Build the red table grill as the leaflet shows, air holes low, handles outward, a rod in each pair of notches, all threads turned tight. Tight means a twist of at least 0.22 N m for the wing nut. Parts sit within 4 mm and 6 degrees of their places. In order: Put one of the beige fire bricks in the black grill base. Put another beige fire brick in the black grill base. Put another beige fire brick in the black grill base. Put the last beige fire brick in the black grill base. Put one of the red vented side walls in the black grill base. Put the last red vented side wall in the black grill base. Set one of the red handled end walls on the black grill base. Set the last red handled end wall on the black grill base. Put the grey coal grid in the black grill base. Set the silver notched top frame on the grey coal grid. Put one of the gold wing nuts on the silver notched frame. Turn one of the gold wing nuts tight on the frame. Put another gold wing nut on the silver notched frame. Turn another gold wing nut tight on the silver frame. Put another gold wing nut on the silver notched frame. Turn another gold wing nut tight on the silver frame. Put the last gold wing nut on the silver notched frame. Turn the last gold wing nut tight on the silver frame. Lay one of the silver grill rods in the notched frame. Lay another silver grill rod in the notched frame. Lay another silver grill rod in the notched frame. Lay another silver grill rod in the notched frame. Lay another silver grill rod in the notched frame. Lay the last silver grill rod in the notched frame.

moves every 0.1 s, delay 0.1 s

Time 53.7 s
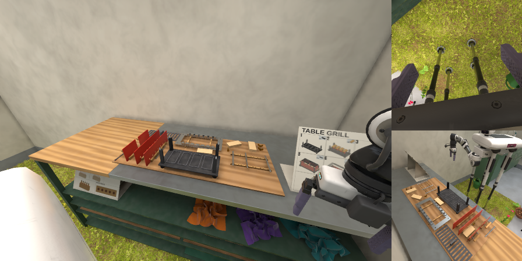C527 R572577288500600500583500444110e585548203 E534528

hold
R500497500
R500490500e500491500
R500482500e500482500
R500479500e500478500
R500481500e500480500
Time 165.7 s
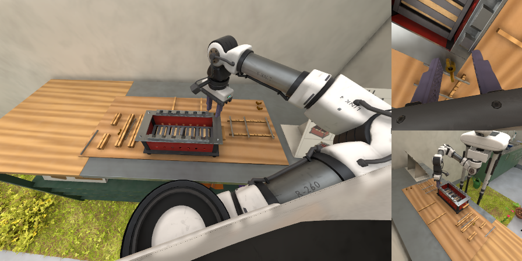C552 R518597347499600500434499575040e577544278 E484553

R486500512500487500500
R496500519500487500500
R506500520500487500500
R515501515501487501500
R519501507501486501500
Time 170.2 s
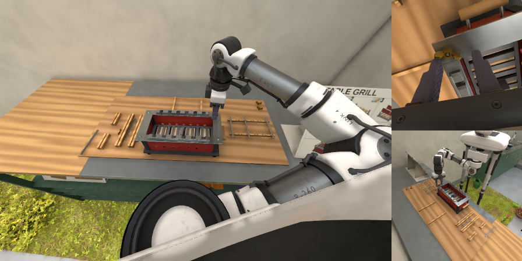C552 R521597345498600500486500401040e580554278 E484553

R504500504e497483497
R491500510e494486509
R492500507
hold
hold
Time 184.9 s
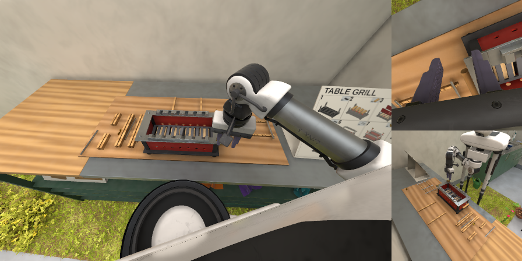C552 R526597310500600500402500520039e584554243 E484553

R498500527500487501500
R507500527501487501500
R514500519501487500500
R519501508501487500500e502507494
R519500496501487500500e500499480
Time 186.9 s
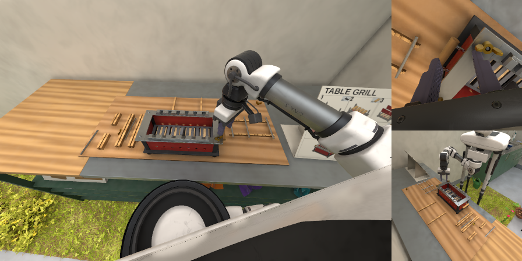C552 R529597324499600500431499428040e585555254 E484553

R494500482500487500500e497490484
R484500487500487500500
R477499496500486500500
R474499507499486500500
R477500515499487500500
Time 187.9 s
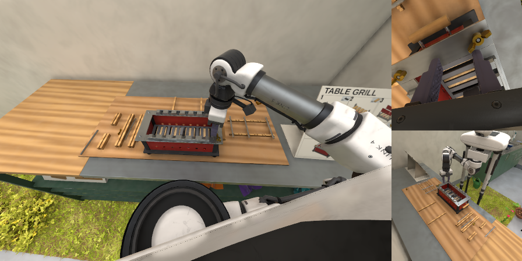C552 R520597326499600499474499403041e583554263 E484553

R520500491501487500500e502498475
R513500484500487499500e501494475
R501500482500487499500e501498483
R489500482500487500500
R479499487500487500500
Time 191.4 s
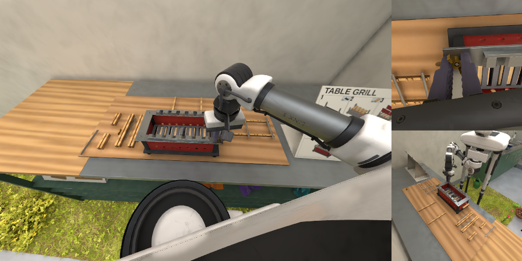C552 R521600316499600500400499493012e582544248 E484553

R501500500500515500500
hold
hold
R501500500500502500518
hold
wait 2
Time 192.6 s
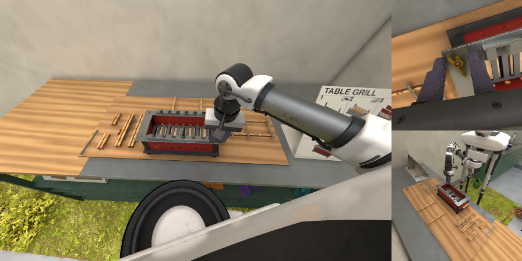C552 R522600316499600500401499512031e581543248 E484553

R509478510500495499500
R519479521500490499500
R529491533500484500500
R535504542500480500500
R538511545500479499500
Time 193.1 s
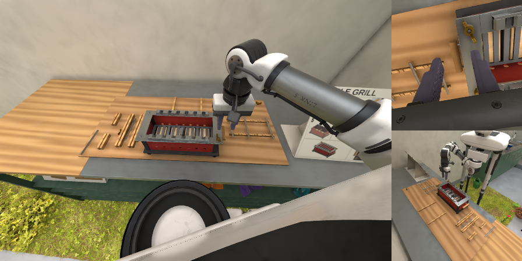C552 R529591325499600500400499497041e581544252 E484553

R539513544500479498500
R539514544501479499500
R539516544501479499500
R538517544501479499500
R538517544501479499500
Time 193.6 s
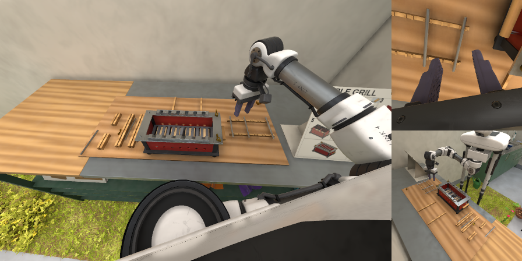C552 R550598349500600501409500459041e583554266 E484553

R538518544501479498500
R537518544502479498500
R537518544502480499500
R538518544501480499500
R538519544501479499500
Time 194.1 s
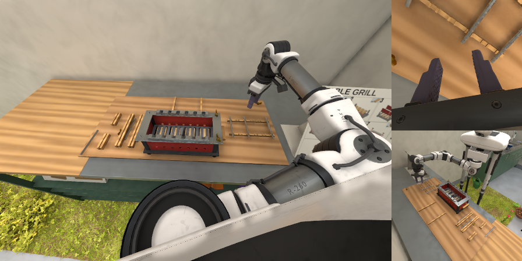C552 R570607373500600502431502427041e579561283 E484553

R537519543502479499500
R533518540502481499500
R530515536502483499500
R523512528501487499500
R515508518501492499500
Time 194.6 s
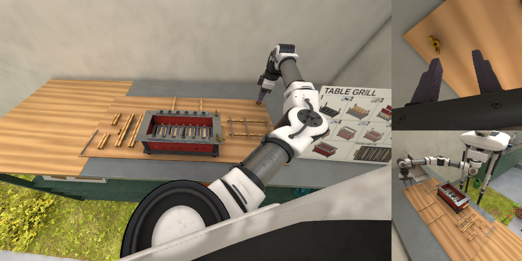C552 R589616395499600504462503408041e566567306 E484553

R508504510501496498500
hold
hold
hold
R500507501501500500488
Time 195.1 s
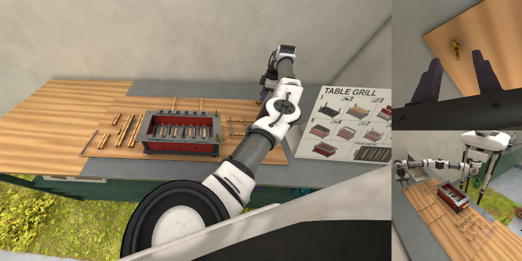C552 R594619400500600505469505405041e559568315 E484553

R500515501
R501522501500499500500
R501525501
R500521501
R499514500
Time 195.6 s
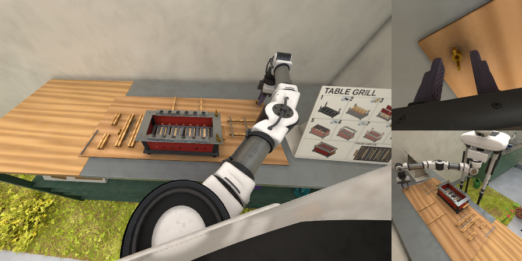C552 R594627401500600505470505405029e559572314 E484553

R500507500
hold
hold
R500502500500500500472
hold
hold
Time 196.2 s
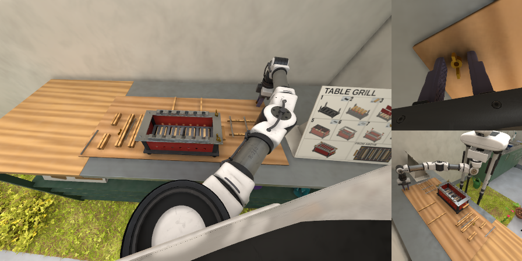C552 R594631401500600505470505405028e559574314 E484553

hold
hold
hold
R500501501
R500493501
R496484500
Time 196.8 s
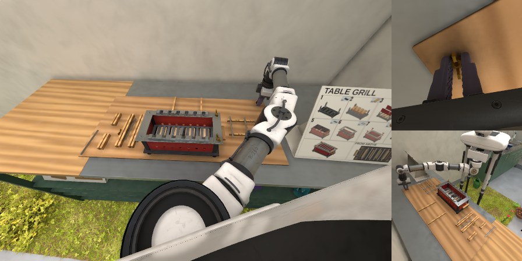C552 R594630401500600505470505405013e559574314 E484553

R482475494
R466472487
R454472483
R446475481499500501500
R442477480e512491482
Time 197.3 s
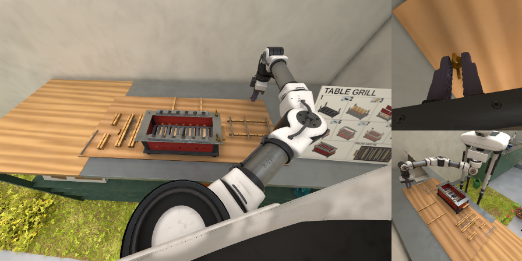C552 R577617395501600506470506405014e568568304 E484553

R441479479
R441481479
R440482479
R440484479498500501500
R440485479
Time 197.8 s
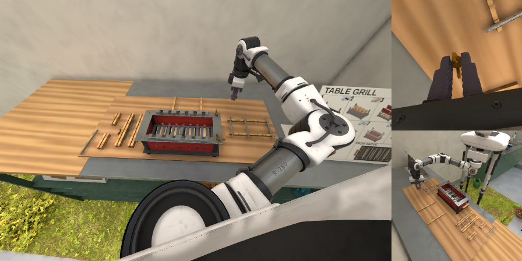C552 R545606383500600505470504405013e573562296 E484553

R439485479
R439486479499500501500
R439487479
R438488479
R438489479499500501500
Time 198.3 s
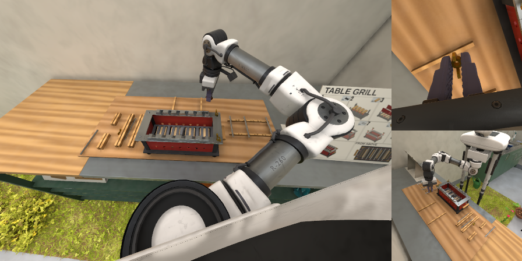C552 R513599371500600503470503405013e569556299 E484553

R438490479
R438491479
R439493478499500500500
R439495478
R439497479499500501500
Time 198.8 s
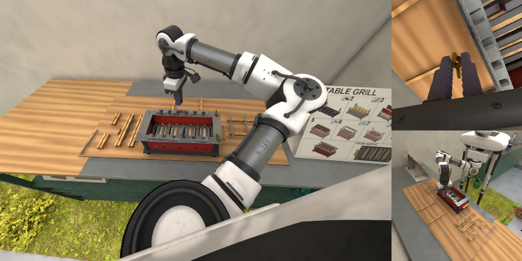C552 R480594359500600501470501405013e558549310 E484553

R443500480
R450502482
R463502487
R476502492
R489501496499500501500
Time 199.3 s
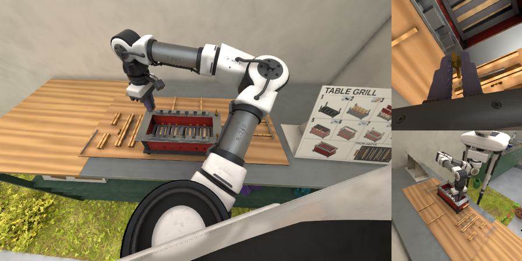C552 R454595350500600500470500405013e541545322 E484553

hold
hold
hold
hold
R497503502500499499500
R495506503500498499500
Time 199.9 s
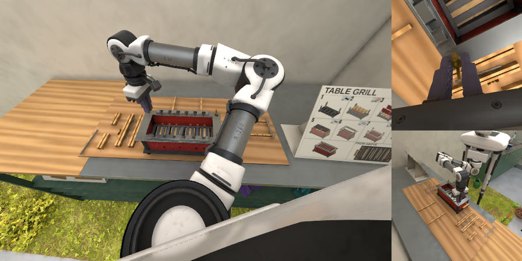C552 R452595349499600499470499405013e539545323 E484553

R496507502500498499500
R499506501
R500505500
R500505500500501501500
R500504500500509500500
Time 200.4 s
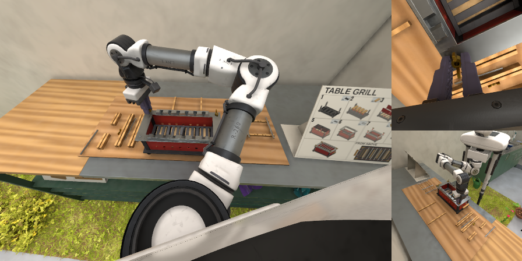C552 R451598350500600499472499404013e537546325 E484553

R500502500500521500500
R500502500500536500500
R500502499500549500500e500500500
R500502499500555500500e500502501
R500502499500556500500e500502501
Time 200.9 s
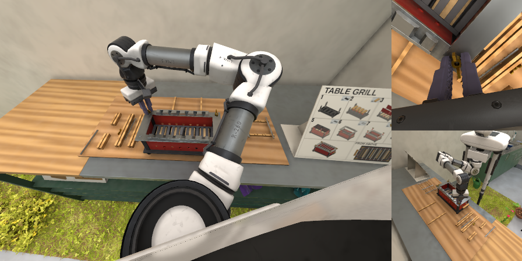C552 R451599350500600500429499430013e537544324 E484553

R500502500500556500500e500502501
R500502500500555500500e499497499
R500502500500547500500e499504502
R500502500500535500500
R500502500500520500500
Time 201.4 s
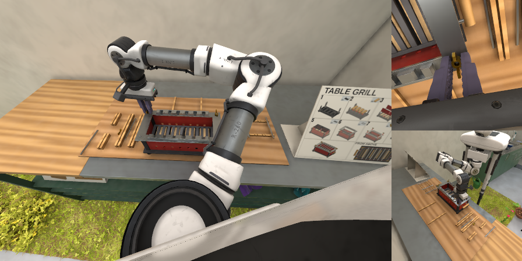C552 R451599350500600500402500521013e537545324 E484553

hold
hold
hold
R500500500
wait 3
R500500500500500500527
hold
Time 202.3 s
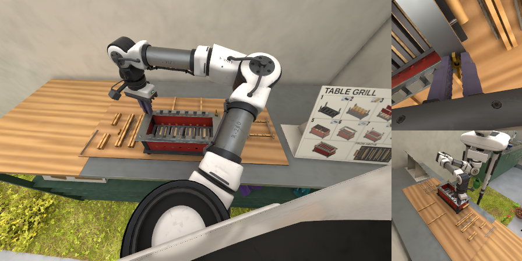C552 R451599350500600500407500537013e537544324 E484553

hold
hold
hold
hold
R499499501
R496494502
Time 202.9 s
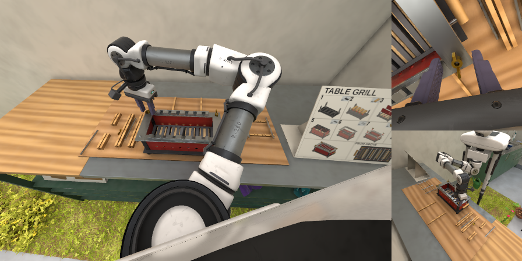C552 R451599350500600500407500538040e537544324 E484553

R492492499500497501500
R488495489500492501500
R484499485500489500500
R480500492500487500500
R482500503500487500500
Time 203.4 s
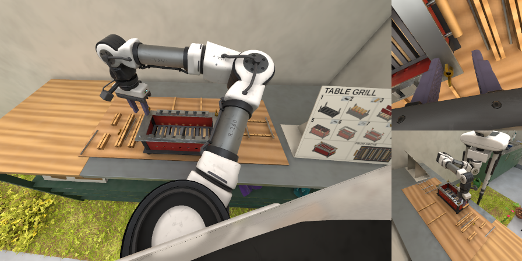C552 R444596346499600500403499526040e533543325 E484553

R487500514500487500500
R494500520500487500500
R504501521500487500500
R513501517500486500500
R519501506500486500500
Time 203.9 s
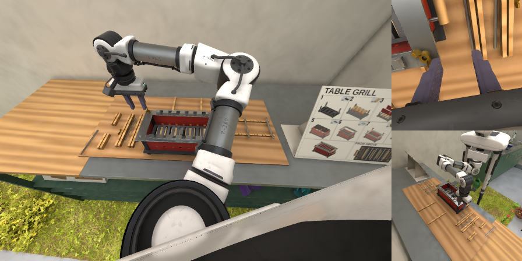C552 R441596354499600499400499501040e528546329 E484553

R519500495500487500500
R517500484501487500500
R511500476501487500500
R502500472500487499500
R493499476499487499500
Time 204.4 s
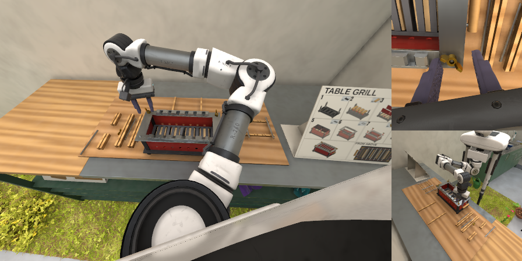C552 R449597347499600500403499476040e536548326 E484553

R485500485499487500500
R481500496500487500500e484506510
R481500507500486500500
R486500516500486500500
R495500521500487500500
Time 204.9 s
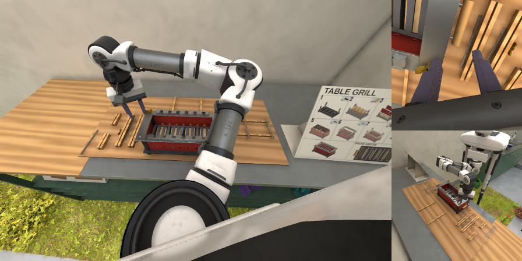C552 R442597345500600500412499452040e531550329 E484553

R505501519500487500500
R515501512500487501500
R522500503500487501500
R524500492501487500500
R521500483501487499500
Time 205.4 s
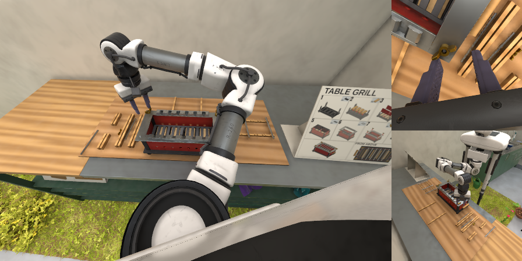C552 R447597350498600499427498432039e533553329 E484553

R514500477500487499500
R503500478500487500500
R492500483500487500500
R484500489499487500500
R479500499499486500500
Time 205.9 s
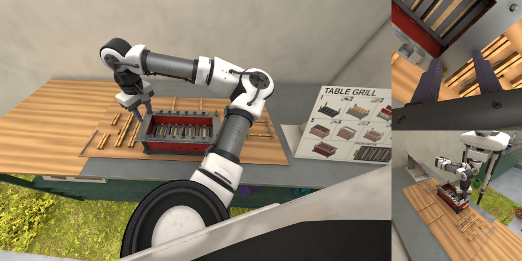C552 R450597340499600500446500416041e538554326 E484553

R480500509500486500500
R487500516500487500500e487493504
R498500519500487500500e497491499
R510500517500487501500e507498496
R519500512501487501500e515504494
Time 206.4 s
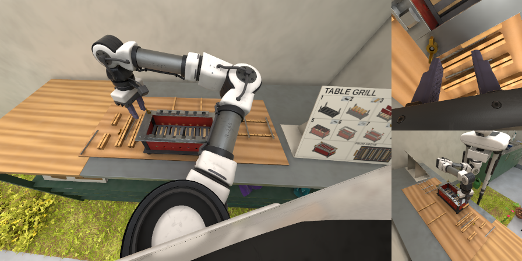C552 R444597346499600499469499405039e531553330 E484553

R526500504501487500500
R527500494500487500500
R523500486500487500500
R512500482500487500500e514492489
R499500481500487499500e504484493
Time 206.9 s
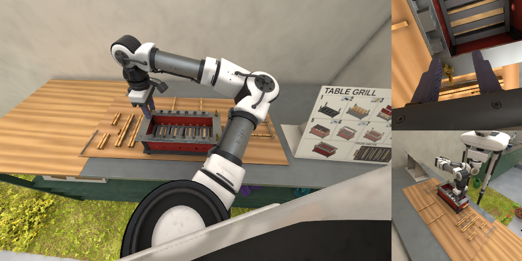C552 R456597344498600500494500400041e542556325 E484553

R488500484500487499500
R480500491500487500500
R478500501499487500500
R482500510499486500500
R491500516500487500500
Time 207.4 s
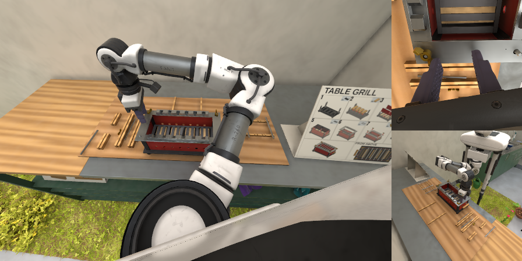C552 R448596340500600499519499402040e537552326 E484553

R503500520501487501500
R514500520501487501500
R523500514500487500500
R520500509500489500500e516495490
R502500506500494500500e501485495
